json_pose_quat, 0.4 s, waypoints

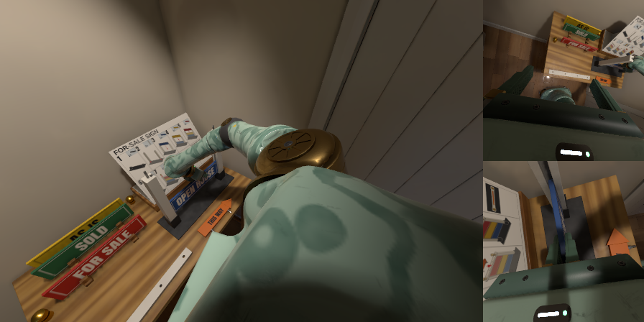R 440 -528 133, -13 -59 -79, -97 23 0, 9. L 412 220 544, 43 -31 -85, -25 -94 21, 110. Base. Head -70 43. Camera 75 -78 738, 25 -69 -68, -94 -34 0
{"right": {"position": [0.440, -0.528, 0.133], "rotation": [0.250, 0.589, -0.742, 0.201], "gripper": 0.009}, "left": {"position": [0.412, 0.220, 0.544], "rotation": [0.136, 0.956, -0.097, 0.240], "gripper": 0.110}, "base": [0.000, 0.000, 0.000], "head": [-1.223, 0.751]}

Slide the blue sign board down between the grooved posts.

{"right": {"position": [0.440, -0.528, 0.130], "rotation": [0.249, 0.589, -0.742, 0.201], "gripper": 0.000}, "left": {"position": [0.412, 0.221, 0.544]}}
